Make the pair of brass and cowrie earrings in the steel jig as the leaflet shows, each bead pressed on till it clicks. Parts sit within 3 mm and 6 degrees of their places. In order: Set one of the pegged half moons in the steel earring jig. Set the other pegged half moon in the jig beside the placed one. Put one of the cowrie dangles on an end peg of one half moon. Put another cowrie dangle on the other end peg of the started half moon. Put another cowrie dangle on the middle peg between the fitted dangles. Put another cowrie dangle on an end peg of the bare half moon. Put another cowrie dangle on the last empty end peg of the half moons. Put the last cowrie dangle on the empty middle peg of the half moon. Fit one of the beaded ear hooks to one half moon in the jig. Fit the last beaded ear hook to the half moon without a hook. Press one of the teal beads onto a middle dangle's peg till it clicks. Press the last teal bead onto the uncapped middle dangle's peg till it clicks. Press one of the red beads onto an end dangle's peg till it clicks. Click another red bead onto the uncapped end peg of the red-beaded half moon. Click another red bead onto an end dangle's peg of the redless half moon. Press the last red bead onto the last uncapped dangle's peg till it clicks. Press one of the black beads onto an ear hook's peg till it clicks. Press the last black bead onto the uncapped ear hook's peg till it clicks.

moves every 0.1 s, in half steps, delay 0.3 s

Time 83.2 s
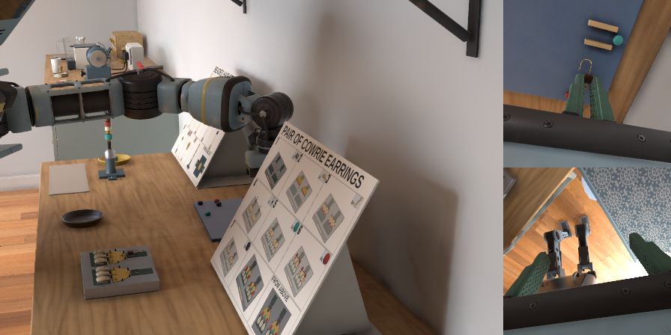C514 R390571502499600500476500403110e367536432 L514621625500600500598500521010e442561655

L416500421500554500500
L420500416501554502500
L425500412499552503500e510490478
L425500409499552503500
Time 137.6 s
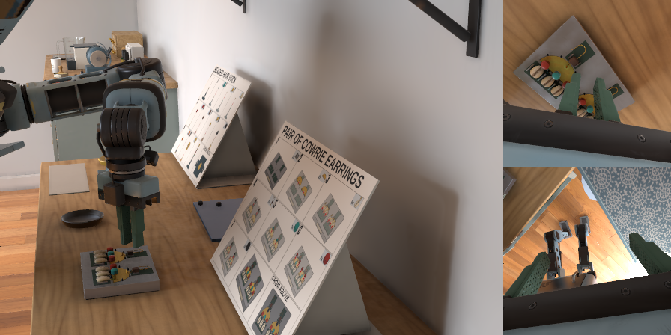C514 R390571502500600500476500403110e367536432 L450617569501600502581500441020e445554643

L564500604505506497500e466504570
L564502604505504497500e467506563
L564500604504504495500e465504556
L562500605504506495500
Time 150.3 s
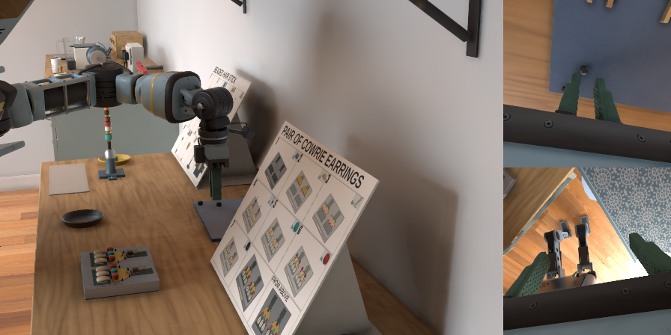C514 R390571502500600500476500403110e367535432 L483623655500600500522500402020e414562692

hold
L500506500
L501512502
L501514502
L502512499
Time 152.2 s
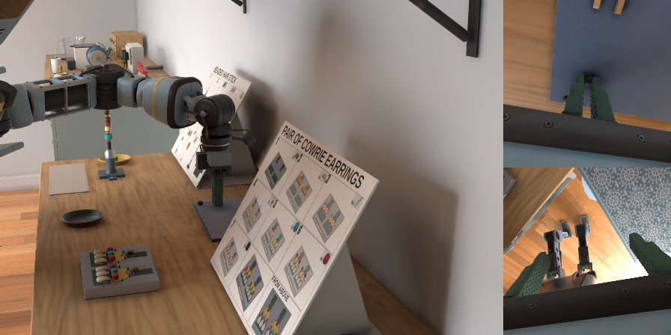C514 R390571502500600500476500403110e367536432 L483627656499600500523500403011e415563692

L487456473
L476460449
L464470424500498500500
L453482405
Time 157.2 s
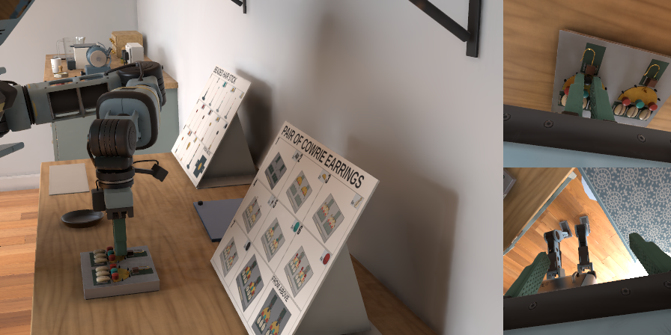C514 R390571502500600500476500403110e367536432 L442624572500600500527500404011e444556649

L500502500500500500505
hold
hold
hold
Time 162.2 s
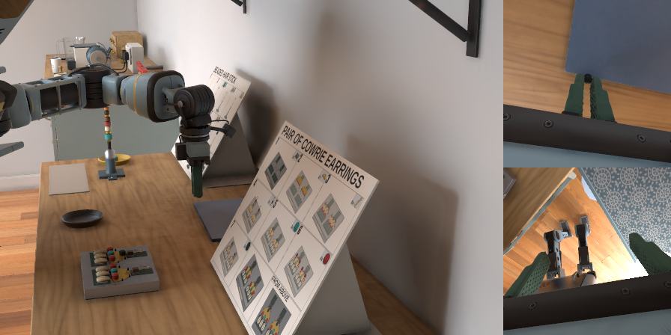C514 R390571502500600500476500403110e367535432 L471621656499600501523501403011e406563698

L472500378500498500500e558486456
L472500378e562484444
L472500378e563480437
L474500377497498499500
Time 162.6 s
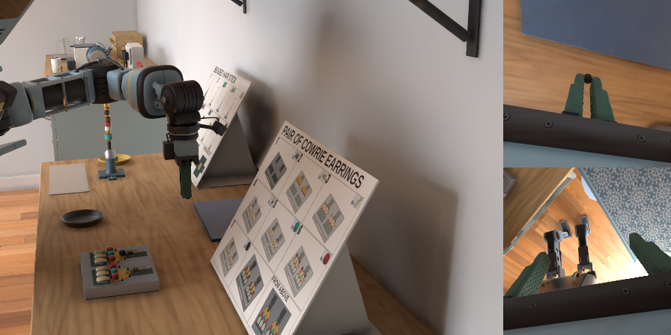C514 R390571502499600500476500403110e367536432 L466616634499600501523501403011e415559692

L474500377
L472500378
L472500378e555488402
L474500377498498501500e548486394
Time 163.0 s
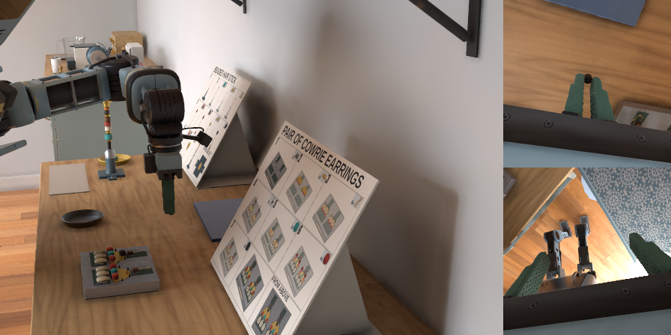C514 R390571502499600500476500403110e367536432 L460616607500600501525501403011e429556677

L474506377e542492388
L473510380e533498387
L476514394
L480518412
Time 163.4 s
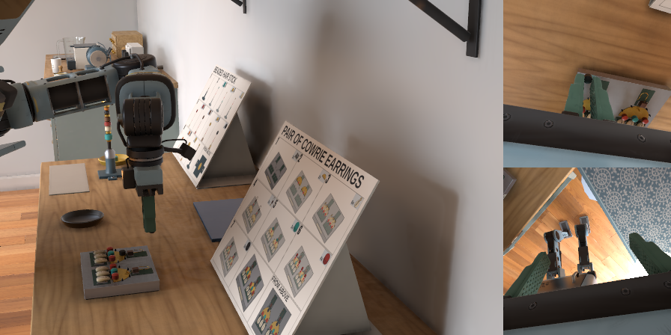C514 R390571502500600500476500403110e367536432 L454616579500600501526501403011e441553655

L487514441
L492508465
L497504486
hold
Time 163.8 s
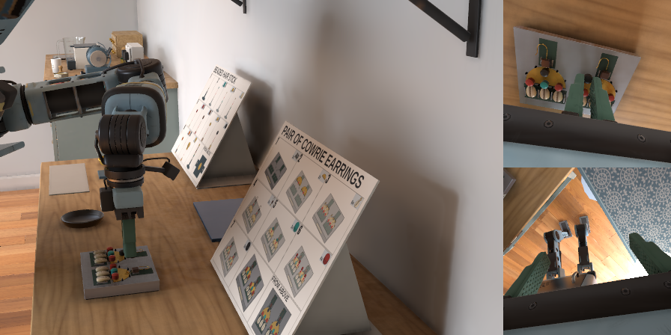C514 R390571502499600500476500403110e367536432 L448620556499600501526501403011e447554633

L500500500500498500500
hold
hold
L501504502
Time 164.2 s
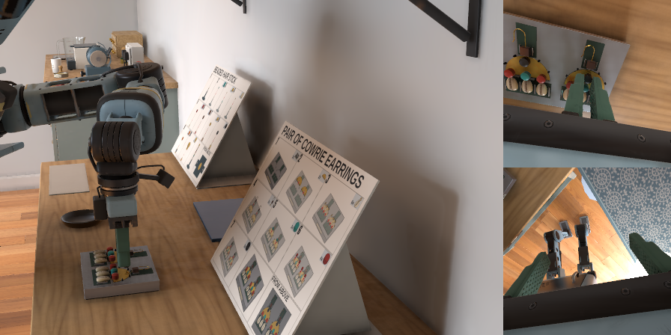C514 R390571502500600500476500403110e367536432 L447621551500600500526500403011e447555628

L500508500
L500508500
L500506500
L500506500
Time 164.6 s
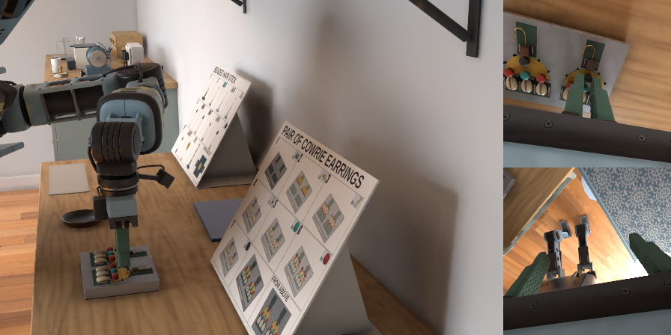C514 R390571502500600500476500403110e367536432 L447621551500600500527500404011e447555628

L500506500
L500510500
L500514500
L500518500
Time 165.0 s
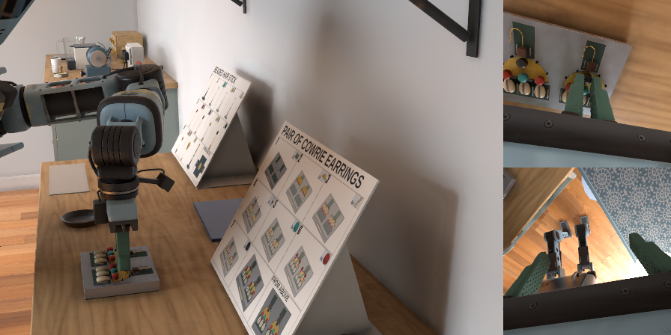C514 R390571502500600500476500403110e367536432 L447623551500600500527500404011e447556628

L500522500
L501526502
L501526502
L501526502
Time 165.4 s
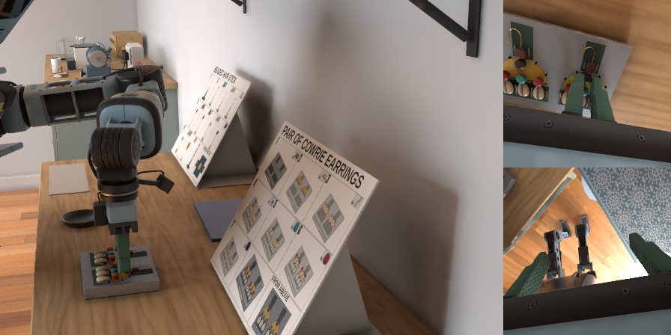C514 R390571502500600500476500403110e367536432 L447623551500600500527500404011e447556628

hold
L501518502
L501510502
L501506502
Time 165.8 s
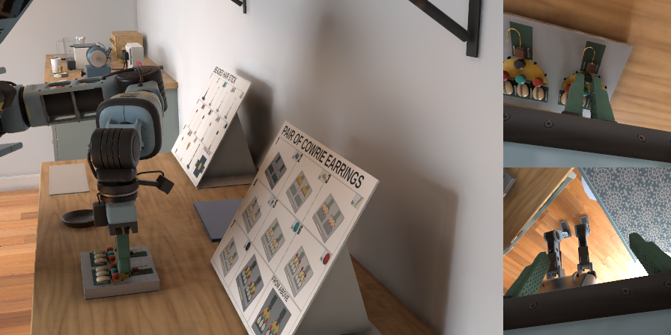C514 R390571502500600500476500403110e367536432 L447623551500600500527500404011e447557628

L501504502
hold
hold
L501502502
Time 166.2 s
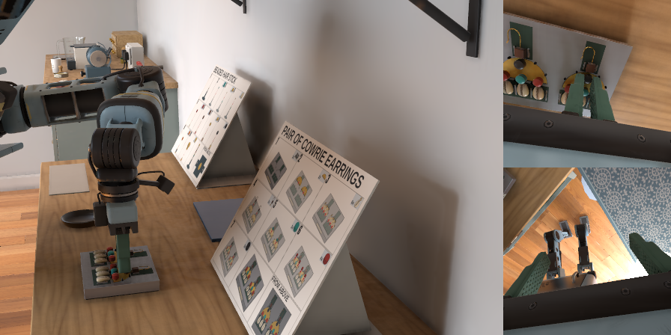C514 R390571502500600500475500403110e367536432 L447623551500600500527500404011e447557628

L501500502
hold
L500500500
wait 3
L500498500
hold
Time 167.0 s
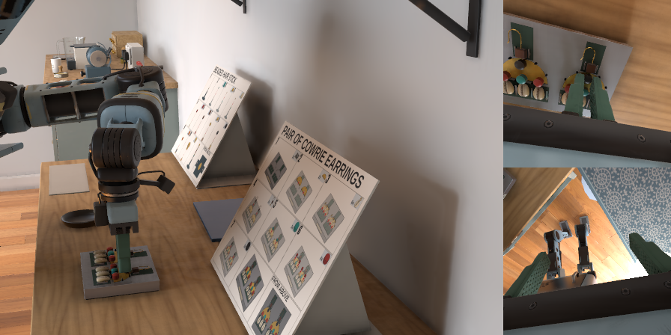C514 R390571502500600500476500403110e367536432 L447623551500600500527500404011e447556628

hold
hold
L500502500
L500504500500500500510
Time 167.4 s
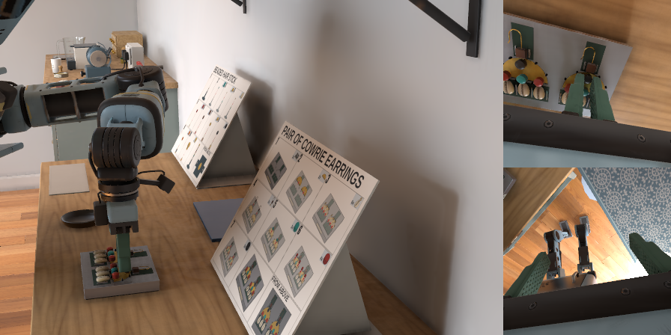C514 R390571502500600500476500403110e367536432 L447623551500600500527500404011e447556628

L500504500500500500505
hold
hold
hold
hold
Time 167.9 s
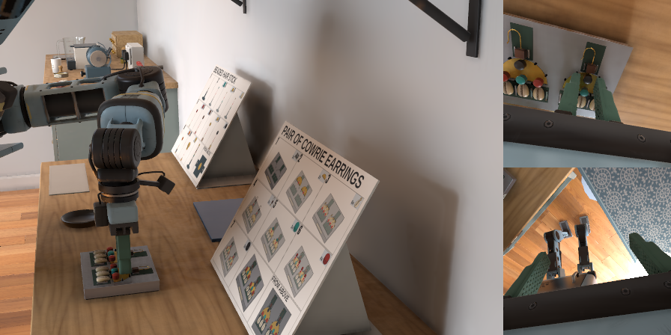C514 R390571502500600500476500403110e367536432 L447624551500600500527500404021e447557628

hold
L498492501
L498472501e498480504
Re500500500 L490410503e491446508
L479356507500500500540e484420512
L462366515500500500540
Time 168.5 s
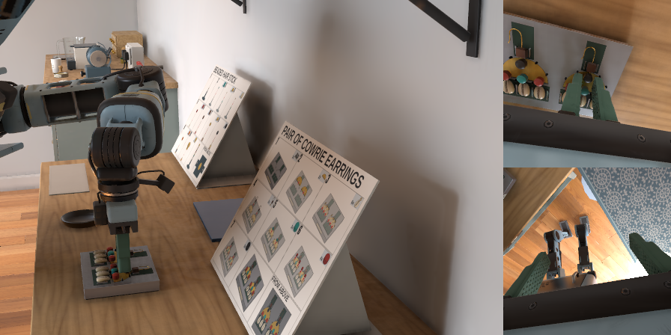C514 R390571502499600500476500403110e367536432 L447622551500600500527500404016e447556628

L449410520500500500540
L445456520500500500540
L448488518500500500540
L462502515500500500540
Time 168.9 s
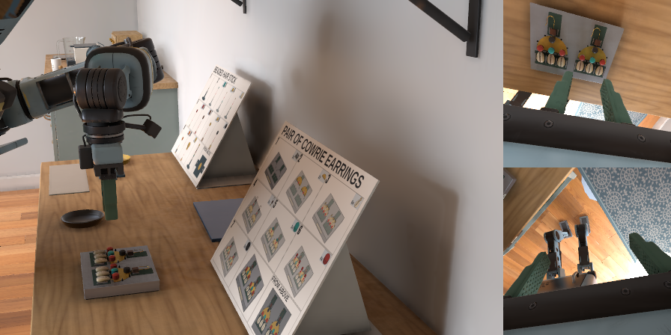C514 R390571502500600500476500403110e367536432 L441596553500600500527500404047e444543631

L477502508500500500527
L489500504
hold
hold
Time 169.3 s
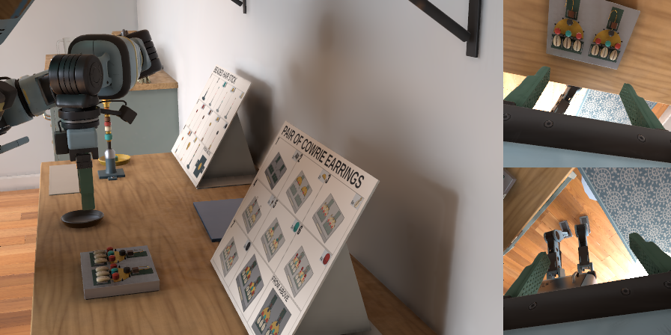C514 R390571502499600500476500403110e367536432 L431593557501600500527499404105e443539634

hold
hold
hold
hold
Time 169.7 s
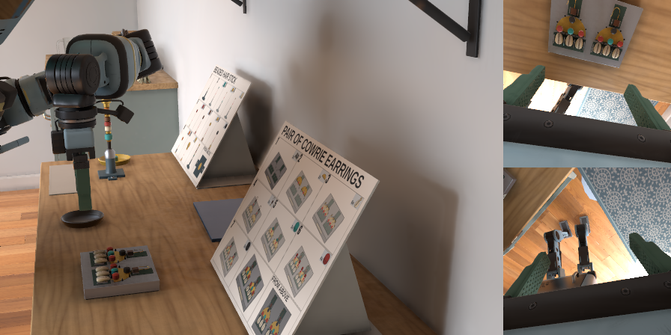C514 R390571502500600500475500403110e367536432 L430593557500600500527499404110e443539634

hold
hold
hold
hold
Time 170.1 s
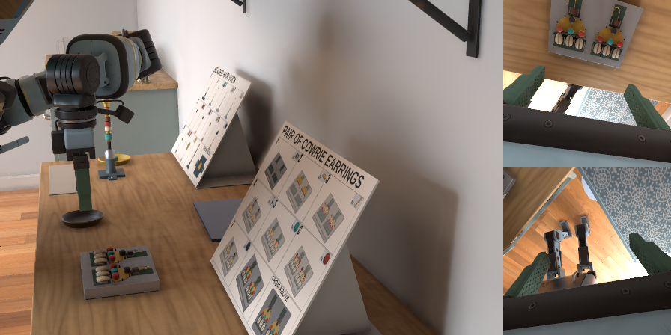C514 R390571502500600500476500403110e367536432 L430593557500600500527500404110e443539634

done
